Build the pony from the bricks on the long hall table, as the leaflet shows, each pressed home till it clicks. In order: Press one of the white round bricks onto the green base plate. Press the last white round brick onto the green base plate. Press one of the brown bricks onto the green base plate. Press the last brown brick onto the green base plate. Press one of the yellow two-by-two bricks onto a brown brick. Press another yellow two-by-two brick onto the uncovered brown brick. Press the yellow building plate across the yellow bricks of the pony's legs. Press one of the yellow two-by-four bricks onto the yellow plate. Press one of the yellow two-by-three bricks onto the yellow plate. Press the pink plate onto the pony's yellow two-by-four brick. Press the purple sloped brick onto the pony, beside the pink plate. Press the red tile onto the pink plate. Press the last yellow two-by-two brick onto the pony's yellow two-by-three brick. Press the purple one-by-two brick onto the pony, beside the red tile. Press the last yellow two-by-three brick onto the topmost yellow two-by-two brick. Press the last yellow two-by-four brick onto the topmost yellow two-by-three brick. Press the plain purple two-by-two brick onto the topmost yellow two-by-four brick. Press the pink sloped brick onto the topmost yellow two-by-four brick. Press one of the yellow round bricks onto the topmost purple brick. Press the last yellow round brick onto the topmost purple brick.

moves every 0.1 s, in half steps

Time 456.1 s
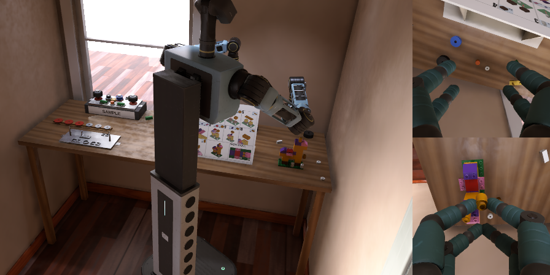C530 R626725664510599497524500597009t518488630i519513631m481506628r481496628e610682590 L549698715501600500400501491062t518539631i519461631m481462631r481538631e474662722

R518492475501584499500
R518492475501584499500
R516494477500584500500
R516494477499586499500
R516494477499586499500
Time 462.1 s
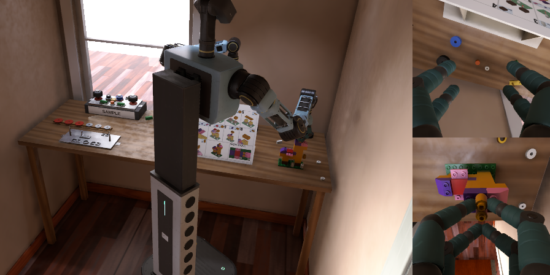C530 R635737653500600491598498480009t518488631i519513631m481506628r481496628e603690588 L549698715501600500400501491062t518539631i519461631m481462631r481538631e474661722

R499502499t500509497i501484493m500490495r500510495
R499504499t501500500i500501500m500499500r500499500
Rt500498500i500502500m500502500r500498500
R499500499t500496500i500504500m500504500r500496500
R499482496t500489500i500509500m500512501r500488501
R497462497t500475500i500524499m500524502r500474502
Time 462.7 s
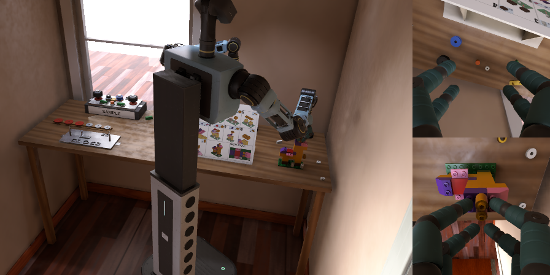C530 R635736653500600491598498480024t518479631i519520631m481514629r481487629e603690588 L549698715501600500400501491062t518539631i519461631m481462631r481538631e474662722

R497438497t500472500i500526500m500531502r500468502
R494420500t501482500i500519500r500475501
R489410502m500515500r500485500e525470509
R483408508r500493500e531460510
R480416508e538452506
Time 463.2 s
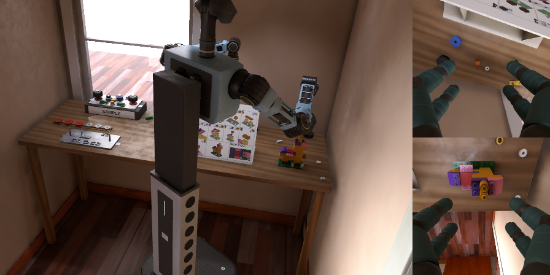C530 R633720654500600491598498480069t519457631i519542631m481542631r481459631e606686589 L549698715501600500400501491062t518539631i519461631m481462631r481538631e474661722

R480430508m500502500r500498500e538450503
R484454504e528464501
hold
hold
hold
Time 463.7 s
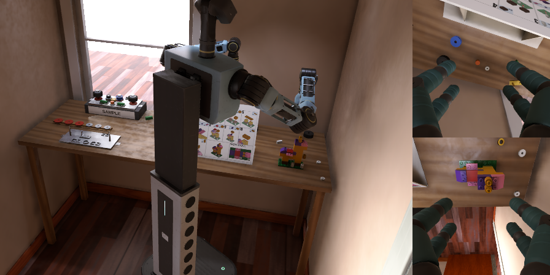C530 R631713655500600491598498480069t519457631i519543631m481543631r481457631e611680589 L549698715501600500400501491062t518539631i519461631m481462631r481538631e474662722

hold
hold
hold
hold
hold
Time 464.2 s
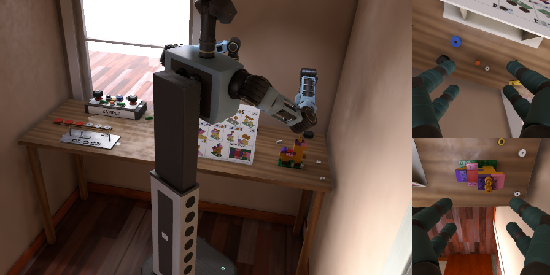C530 R631713655500600491598498480069t519457631i519543631m481543631r481457631e611679589 L549698715501600500400501491062t518539631i519461631m481462631r481538631e474662722

hold
hold
hold
hold
hold
